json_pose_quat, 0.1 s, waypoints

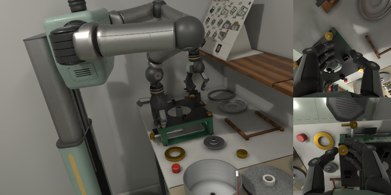R 299 -19 924, 0 -1 -100, -23 97 0, 22, tips 0 -19 145, 23 14 145, 0 21 147, -23 12 145. L 501 203 983, 1 0 -100, 85 -53 0, 37, tips 0 28 145, 23 -26 147, 0 -26 146, -23 -26 146. Base. Camera 339 -950 1448, -9 92 -38, 99 2 -17
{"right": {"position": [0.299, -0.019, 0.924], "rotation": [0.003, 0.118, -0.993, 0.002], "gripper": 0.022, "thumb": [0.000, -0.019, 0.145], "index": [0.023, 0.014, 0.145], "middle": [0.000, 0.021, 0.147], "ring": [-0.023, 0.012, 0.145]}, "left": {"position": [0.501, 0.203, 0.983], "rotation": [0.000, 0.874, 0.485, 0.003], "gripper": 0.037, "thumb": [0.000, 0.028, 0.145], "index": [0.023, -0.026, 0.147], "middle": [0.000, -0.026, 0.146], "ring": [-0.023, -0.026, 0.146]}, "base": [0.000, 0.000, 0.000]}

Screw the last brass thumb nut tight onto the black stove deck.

{"right": {"position": [0.298, -0.017, 0.924], "rotation": [0.002, -0.226, -0.974, 0.003], "gripper": 0.007, "thumb": [0.000, -0.012, 0.143], "middle": [0.000, 0.010, 0.144]}, "left": {"position": [0.501, 0.203, 0.982], "rotation": [0.001, 0.875, 0.484, -0.001], "gripper": 0.038, "thumb": [0.000, 0.029, 0.145]}, "base": [0.000, -0.001, -0.001]}
